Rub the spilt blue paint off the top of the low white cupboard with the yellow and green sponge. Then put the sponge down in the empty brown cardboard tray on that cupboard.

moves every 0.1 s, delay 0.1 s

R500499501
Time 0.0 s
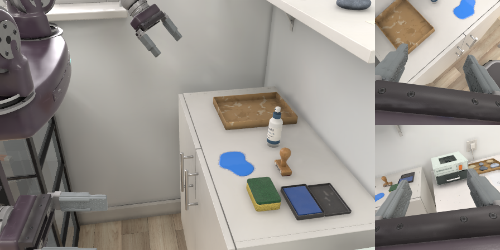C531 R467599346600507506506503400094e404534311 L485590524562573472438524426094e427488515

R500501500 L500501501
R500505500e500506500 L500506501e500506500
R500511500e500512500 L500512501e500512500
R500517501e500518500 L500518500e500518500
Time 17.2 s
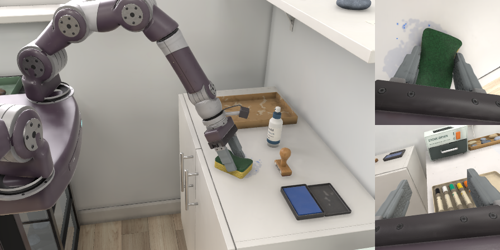C531 R467644345600507506505504400094e404579311 L539655455543587476452500412055e471550474

L529501529500499499500
L515501534500498499500
L503500531500498499500
L498500519
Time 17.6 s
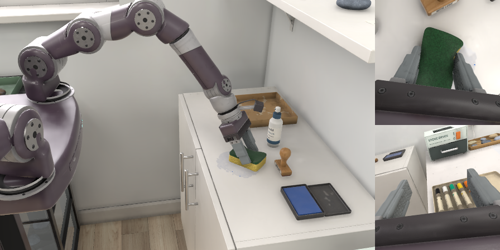C531 R467644346600507506505503400094e404579311 L546655467544587476453500412055e474553481

L498501508
hold
hold
hold
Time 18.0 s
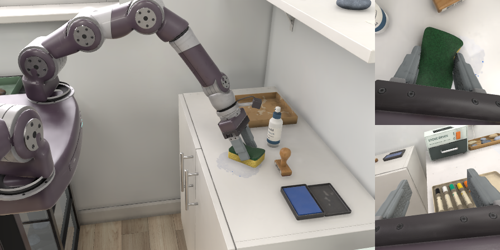C531 R468644345600507506505504400094e404579311 L546655468544587477453500412055e474553482

hold
hold
hold
L497501501
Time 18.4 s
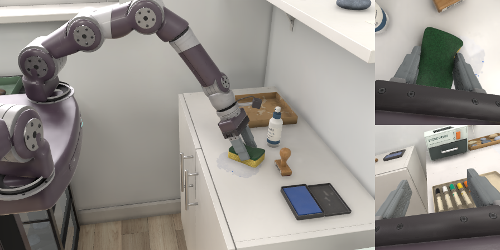C531 R468644346600507506505503400094e404579311 L546655468544587477453500411055e474553482

L488501502
L478501501
L469501492
L466501480500501501500
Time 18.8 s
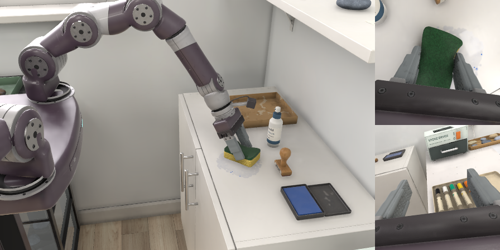C531 R468644346600507506505503400094e404579311 L539655468545586477454500411054e471550482

L470502469500502501500
L479502462500503501500
L493502462
L507502466500502501500
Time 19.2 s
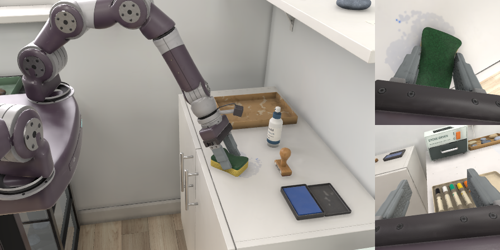C531 R467644345600506506505504400094e404579311 L531655456544587476452501413054e467548476

L521501479
L530501494
L531501512499499500500
L528501527
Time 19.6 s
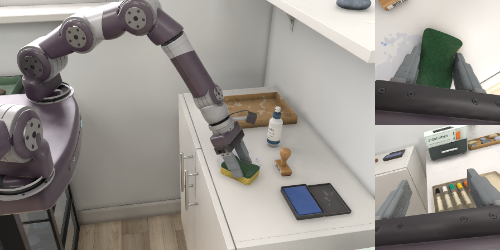C531 R467644345600507506505504400094e404579311 L542655450543587476451500413055e473552471

L519501535500498499500
L510501536500498499500
L498500531500498500500
L490501523
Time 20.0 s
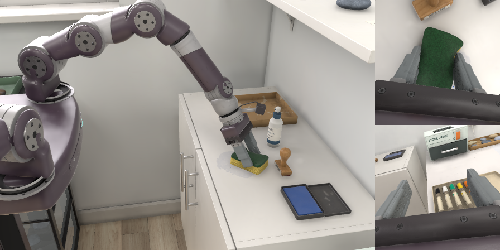C531 R467644346600507506505503400094e404579311 L547655462544587476452500412055e475554478

L490501513
L495501506
hold
hold
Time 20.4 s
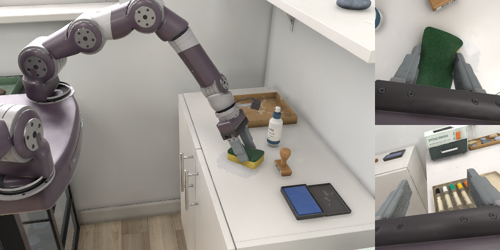C531 R468644346600507506505504400094e404579311 L545655466544587476453500412055e474552481

L498495502
L498486504500499500500
L499473515500496500500
L500464527500493499500
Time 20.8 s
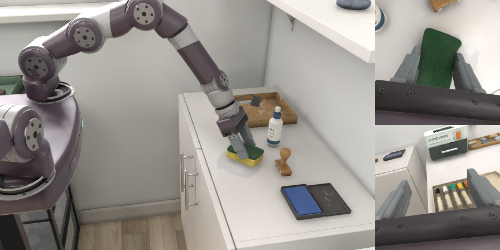C531 R468644346600507506506503400094e404579311 L545650469544587477455500411054e472548483

L500468542500490499500
L500478552500488499500
L503489558500486500500
L505495559500486500500
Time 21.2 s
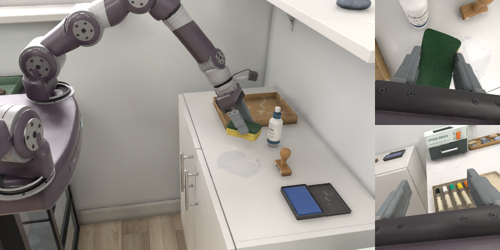C531 R467644346600507506505503400094e404579311 L546640489549586485471500404054e468542491

L507499560500486499500
L509499560501485498500
L511500559501485499500
L514500558500485499500
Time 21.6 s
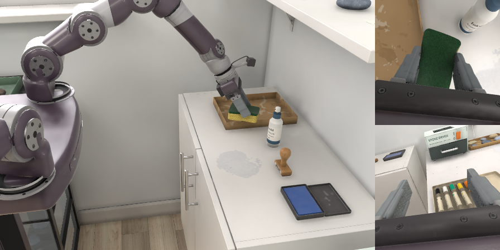C531 R468644346600507506506503400094e404579311 L549640510551586494488500401054e468544499

L515501557500486499500
L515502553500486498500
L513505543501489498500
L509507530501492499500
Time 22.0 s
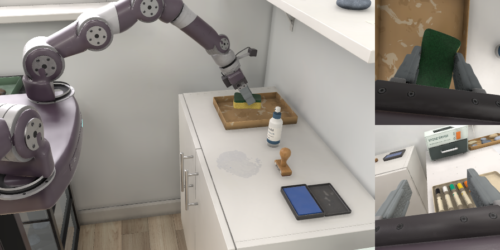C531 R468644346600507506506503400094e404579311 L556641534553585505509500400054e471556510

L505505516
L501501505500498499500
hold
L499499500
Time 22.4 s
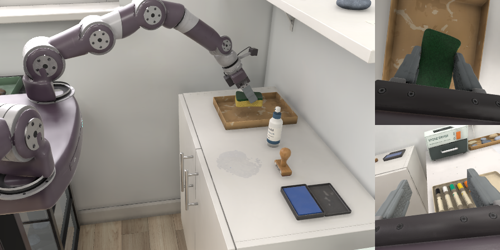C531 R468644346600507506505503400094e404579311 L557643538553585507514500401054e471559512

hold
L500501500
L500508499
L500516499
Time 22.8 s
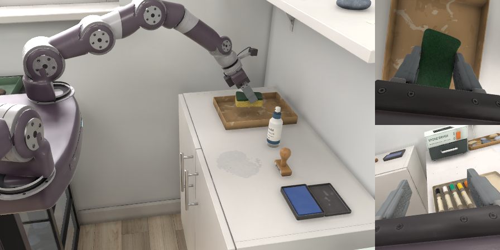C531 R468644346600507506505503400094e404579311 L558644538553585507513500401054e472560512

L500520500
L500519500
L499515500
L499509500
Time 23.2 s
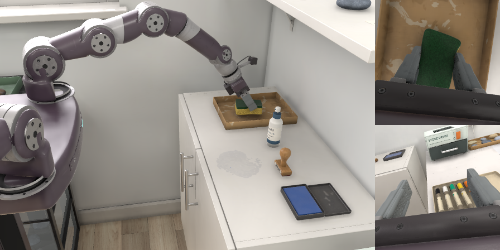C531 R468644346600507506505503400094e404579311 L558652538553585507513500401054e473566512

L499503501
hold
hold
L499500500500500500530
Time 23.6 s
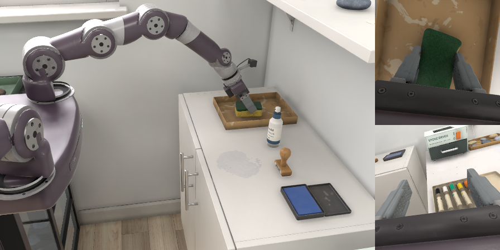C531 R468644346600507506505503400094e404579311 L558653538553584507513500401054e473566512

hold
L499500500
hold
L498496500
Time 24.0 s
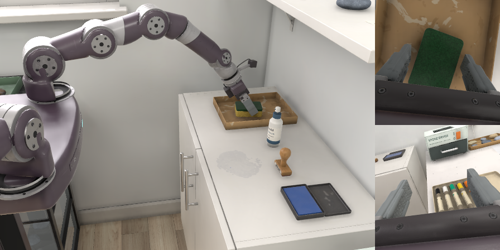C531 R468644346600507506505503400094e404579311 L558653538553584507513500401084e473566512

L497489500
L493479500
L487468499
L480460498
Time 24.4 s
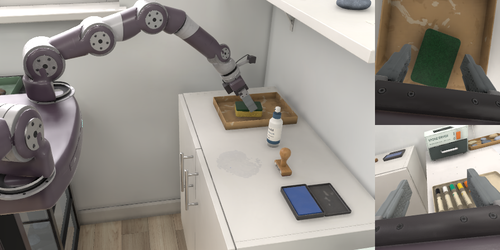C531 R468644346600507506505503400094e404579311 L555646538553584507513500401084e471558512

L474458497
L469460497
L467464496
L470471497
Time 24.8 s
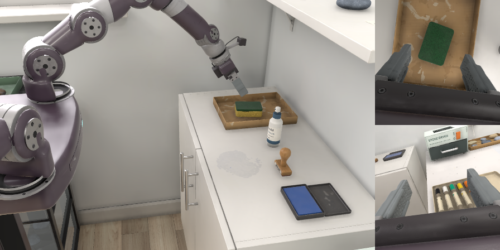C531 R468644346600507506505503400094e404579311 L544630536554584507513500401084e462539510

L475478498
L483487499
L492494500
hold
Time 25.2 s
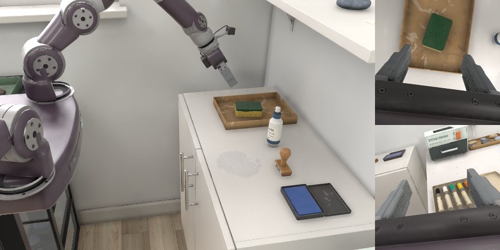C531 R467644346600507506505503400094e404579311 L537623535553584507513500401084e456532508

hold
hold
hold
hold
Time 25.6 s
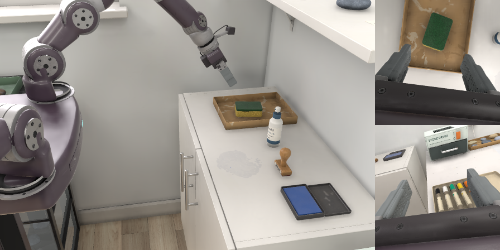C531 R468644346600507506505503400094e404579311 L537623535553584507513500401084e456532508

hold
hold
hold
hold
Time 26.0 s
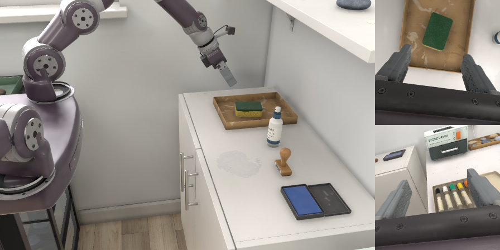C531 R468644346600507506505503400094e404579311 L537623535553584507513500401084e456532508

L499499500
hold
hold
hold
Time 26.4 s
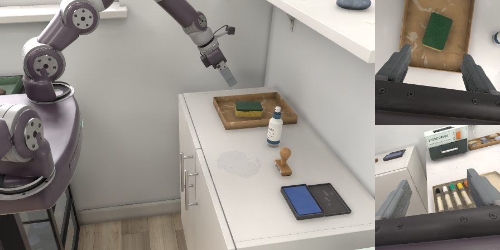C531 R468644346600507506505503400094e404579311 L537623535553584507513500401084e456532508

hold
hold
hold
hold
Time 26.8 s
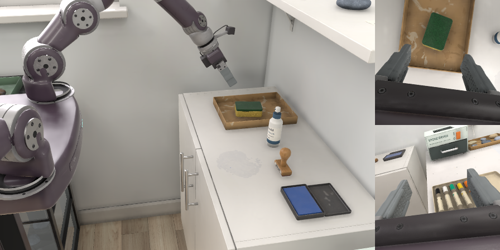C531 R468644346600507506505503400094e404579311 L537623535553584507513500401084e456532508

done
